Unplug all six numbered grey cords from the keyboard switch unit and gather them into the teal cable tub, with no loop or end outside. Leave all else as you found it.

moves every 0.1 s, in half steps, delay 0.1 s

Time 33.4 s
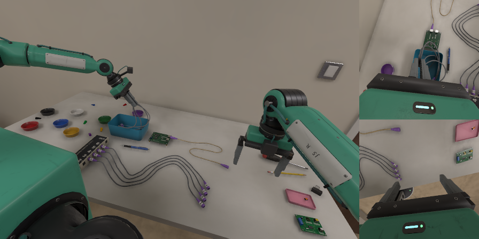C529 R566591346500600499595500469110e582560257 L454597444557582507490516402007e339535402

L451540474495438514500e506452482
L448540471494440518500e506480492
L455538482491442523500e516506507
L462536495486444528500e540504511
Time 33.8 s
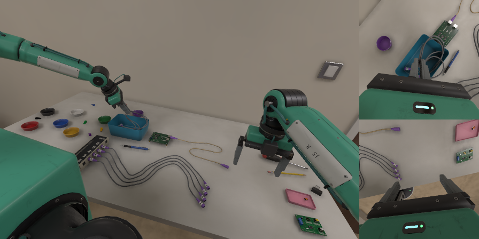C529 R566591346500600499595500469110e582560258 L444607440540588526533513407007e339526398

L468530503481448533500e566494511
L474520504476454536500e580492510
L477516505472458537500
L477520505467460536500
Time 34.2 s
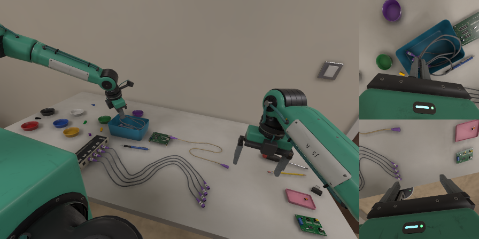C529 R566591346500600499595500469110e582560258 L437613440508597523563513424007e350525400

L479528507463462535500e577550523
L481536506462466531500e570572527
L486548503472476521500
L492552500486488511500
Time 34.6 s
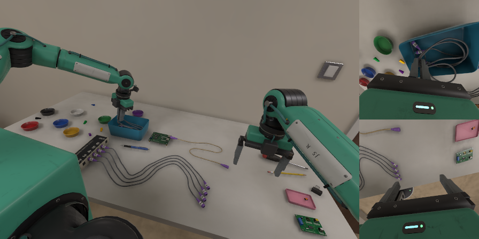C529 R566591346500600499595500469110e582560258 L433619442480598495579513440007e365534405

L495532497
L498510499
L498500499
L498500499500500500500
